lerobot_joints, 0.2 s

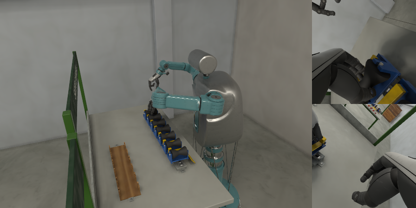R joints 140 93 -117 120 87 -67 13, 439 -401 192, 0 0 -100, 97 26 0, 15, tips 15 26 124, 15 68 126, 6 43 74. L joints 104 -5 -104 90 61 -50 32, 459 -169 91, 28 10 -95, -31 95 1, 27, tips 15 -25 124, 21 -66 125, 4 -68 126. Torso joints 276. Base. Camera 345 1341 849, 4 -91 -42, -100 -2 -5
{"right_j1.pos": 139.6, "right_j2.pos": 93.3, "right_j3.pos": -116.6, "right_j4.pos": 119.9, "right_j5.pos": 87.1, "right_j6.pos": -67.2, "right_j7.pos": 13.4, "right_grip.pos": 15, "right_thumb_x.pos": 15.4, "right_thumb_y.pos": 25.8, "right_thumb_z.pos": 124.3, "right_index_x.pos": 14.9, "right_index_y.pos": 68.0, "right_index_z.pos": 125.7, "right_middle_x.pos": 6.3, "right_middle_y.pos": 43.2, "right_middle_z.pos": 74.0, "left_j1.pos": 104.3, "left_j2.pos": -4.7, "left_j3.pos": -103.5, "left_j4.pos": 90.0, "left_j5.pos": 60.6, "left_j6.pos": -50.4, "left_j7.pos": 32.4, "left_grip.pos": 28, "left_thumb_x.pos": 15.1, "left_thumb_y.pos": -25.2, "left_thumb_z.pos": 124.4, "left_index_x.pos": 20.6, "left_index_y.pos": -65.6, "left_index_z.pos": 125.3, "left_middle_x.pos": 4.4, "left_middle_y.pos": -68.3, "left_middle_z.pos": 125.7, "t1.pos": 275.9, "forward.pos": 0.0, "left.pos": 0.0, "turn_left.pos": 0.0}

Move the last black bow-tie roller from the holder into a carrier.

{"right_j1.pos": 139.6, "right_j2.pos": 93.3, "right_j3.pos": -116.6, "right_j4.pos": 119.9, "right_j5.pos": 87.1, "right_j6.pos": -67.3, "right_j7.pos": 13.4, "right_grip.pos": 16, "right_thumb_x.pos": 15.4, "right_thumb_y.pos": 25.2, "right_thumb_z.pos": 124.2, "right_index_x.pos": 14.8, "right_index_y.pos": 67.6, "right_index_z.pos": 125.6, "right_middle_x.pos": 6.2, "right_middle_y.pos": 43.5, "right_middle_z.pos": 73.4, "left_j1.pos": 104.3, "left_j2.pos": -4.7, "left_j3.pos": -103.5, "left_j4.pos": 90.0, "left_j5.pos": 60.6, "left_j6.pos": -50.4, "left_j7.pos": 32.4, "left_grip.pos": 33, "left_thumb_x.pos": 15.1, "left_thumb_y.pos": -21.6, "left_thumb_z.pos": 124.4, "left_index_x.pos": 20.6, "left_index_y.pos": -70.0, "left_index_z.pos": 125.3, "left_middle_x.pos": 4.4, "left_middle_y.pos": -72.3, "left_middle_z.pos": 125.7, "t1.pos": 275.9, "forward.pos": 0.0, "left.pos": 0.0, "turn_left.pos": 0.0}
